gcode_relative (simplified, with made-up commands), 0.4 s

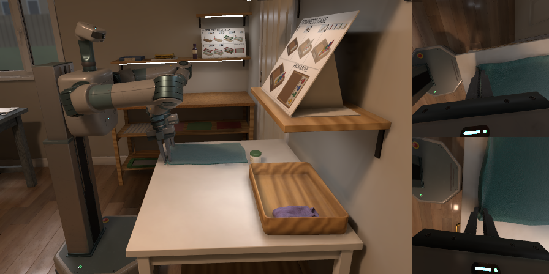R 401 -95 15, 14 0 -99, 99 0 14, 15. L 400 114 15, 15 0 -99, 99 -1 15, 5. Base. Camera 613 -1418 594, -1 94 -33, 100 0 -3

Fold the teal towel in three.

T1 G91 G1 X0.0 Y-0.4 Z0.3 A0.4 B0.0 C0.0 S5.3
T2 G91 G1 X0.6 Y-0.5 Z-0.3 A0.3 B-0.1 C0.0 S2.1
